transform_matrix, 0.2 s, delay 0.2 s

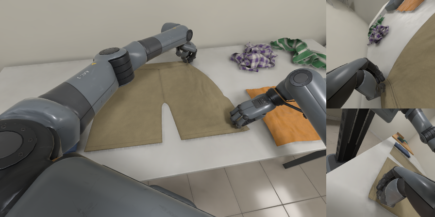R 492 -160 816, 1 1 -100, -51 86 0, 1, tips 18 44 119, 25 60 123, 6 63 123, -14 61 121. L 807 158 816, 19 10 -98, -67 74 -6, 5, tips 18 -39 120, 25 -59 123, 6 -62 123, -14 -60 121. Base. Head 22 54. Camera 116 27 1310, 54 22 -81, 37 -93 0
right matrix: -0.859 -0.512 0.005 0.492 -0.512 0.859 0.005 -0.160 -0.007 0.002 -1.000 0.816; gripper: 0.001; thumb: 0.018 0.044 0.119; index: 0.025 0.060 0.123; middle: 0.006 0.063 0.123; ring: -0.014 0.061 0.121
left matrix: -0.717 -0.672 0.187 0.807 -0.667 0.739 0.095 0.158 -0.202 -0.057 -0.978 0.816; gripper: 0.005; thumb: 0.018 -0.039 0.120; index: 0.025 -0.059 0.123; middle: 0.006 -0.062 0.123; ring: -0.014 -0.060 0.121
base: 0.000 0.000 0.000
head: 0.380 0.949

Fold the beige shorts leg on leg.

right matrix: -0.859 -0.513 0.004 0.493 -0.513 0.859 0.001 -0.162 -0.004 -0.001 -1.000 0.812; gripper: 0.008; thumb: 0.017 0.038 0.122; ring: -0.014 0.058 0.121
left matrix: -0.717 -0.673 0.183 0.808 -0.668 0.738 0.097 0.158 -0.200 -0.053 -0.978 0.811; gripper: 0.008; thumb: 0.018 -0.036 0.122; index: 0.025 -0.060 0.124; middle: 0.006 -0.061 0.124; ring: -0.014 -0.058 0.121
head: 0.379 0.950
